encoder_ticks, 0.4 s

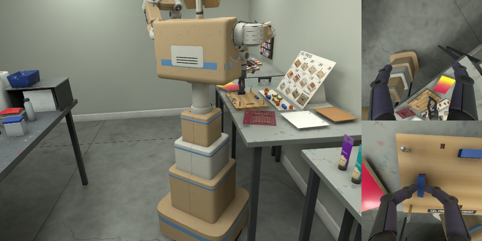R joints 90 -2 -115 73 -66 6 -52, 401 -79 865, 0 -1 -100, -78 -62 0, 9, tips 0 -16 144, 0 10 143. L joints 144 42 -143 90 -79 36 -63, 392 429 1130, 0 0 -100, 99 -12 0, 126, tips 0 75 146, 0 -74 147. Torso joints 556. Base. Camera -1214 -738 1412, 74 54 -40, 57 -82 -6
3067,2023,735,2882,1302,2111,1461,9,0,-16,144,0,10,143,3683,2526,426,3071,1147,2461,1330,126,0,75,146,0,-74,147,556,0,0,2048

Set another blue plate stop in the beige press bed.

3167,2137,775,3074,1260,2133,1529,62,0,-39,146,0,39,146,3681,2527,427,3073,1148,2459,1332,126,0,75,146,0,-74,147,557,0,0,2048
